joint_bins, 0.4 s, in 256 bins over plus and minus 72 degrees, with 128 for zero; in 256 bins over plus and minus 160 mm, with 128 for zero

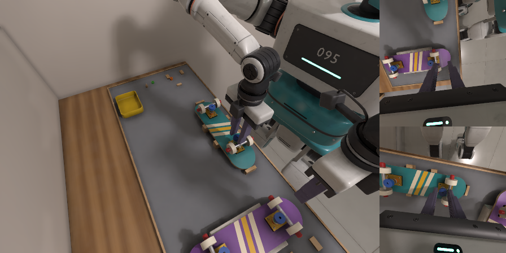R joints 115 22 -109 125 -75 70 102, 310 -57 94, 0 0 -100, 11 99 0, 29. L joints 101 47 -79 124 107 -102 -19, 345 173 183, 0 0 -100, -99 14 0, 30. Torso joints 305. Base. Camera 621 144 588, -33 -51 -79, -82 57 -2

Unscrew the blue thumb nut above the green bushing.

132 126 123 128 130 123 182 0 128 128 128 128 128 128 128 59 128 128 128 128
